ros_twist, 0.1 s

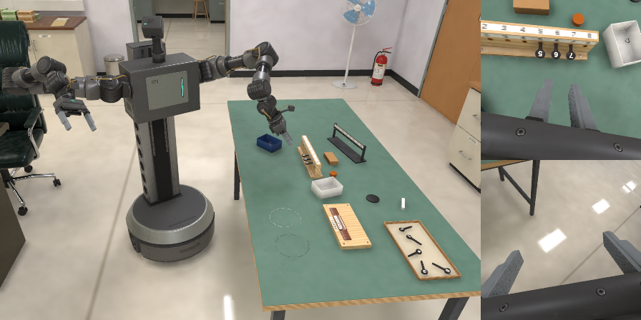R 387 -468 324, 79 11 -60, 44 -78 44, 110. L 654 361 153, 36 43 -83, 78 -62 3, 23. Base. Camera 1769 -668 981, -70 48 -53, 55 84 2

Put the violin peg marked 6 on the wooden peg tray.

right_twist: {linear: {x: 0.000, y: 0.000, z: 0.000}, angular: {x: 0.00, y: 0.00, z: 0.00}}
right_gripper: {position: 0.110}
left_twist: {linear: {x: 0.062, y: 0.070, z: -0.071}, angular: {x: 0.07, y: 0.04, z: 0.44}}
left_gripper: {position: 0.023}
cmd_vel: {linear: {x: 0.000, y: 0.000}, angular: {z: 0.00}}
